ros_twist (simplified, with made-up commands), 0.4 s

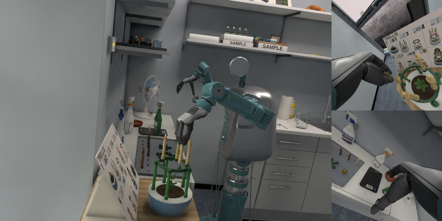R 411 -290 346, 0 0 -100, 100 0 0, 96, tips 15 -12 123, 21 106 124, 4 106 125. L 399 738 299, 2 0 -100, -69 -72 -2, 2, tips 14 -37 125, 21 -56 125, 4 -52 123. Base. Camera 417 1711 607, 6 -98 -20, -99 -9 12

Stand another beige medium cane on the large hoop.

right_twist: {linear: {x: 0.000, y: 0.000, z: 0.000}, angular: {x: 0.00, y: 0.00, z: 0.00}}
right_gripper: {position: 0.096}
right_thumb: {thumb_x: 0.000, thumb_y: 0.000, thumb_z: 0.000}
right_index: {index_x: 0.000, index_y: 0.000, index_z: 0.000}
right_middle: {middle_x: 0.000, middle_y: 0.000, middle_z: 0.000}
left_twist: {linear: {x: 0.002, y: 0.001, z: -0.003}, angular: {x: 0.00, y: 0.00, z: 0.00}}
left_gripper: {position: 0.000}
left_thumb: {thumb_x: 0.000, thumb_y: 0.000, thumb_z: 0.000}
left_index: {index_x: 0.000, index_y: 0.000, index_z: 0.000}
left_middle: {middle_x: 0.000, middle_y: 0.000, middle_z: 0.000}
cmd_vel: {linear: {x: 0.000, y: 0.000}, angular: {z: 0.000}}
